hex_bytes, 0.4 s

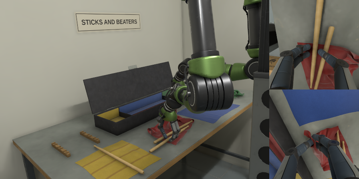R 232 398 1224, 0 100 0, 55 0 -84, 0, tips 0 -7 145, 12 3 147, -12 2 146. L 125 473 939, 0 100 0, -72 0 69, 20, tips 0 19 146, 12 -18 147, -12 -18 146. Base. Camera 1295, -2 24 97, 100 8 0

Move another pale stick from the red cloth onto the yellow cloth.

800800800800800800FFF8008008008008008008008008007FE80282F800800800D6E800800800800800800800800800800800800
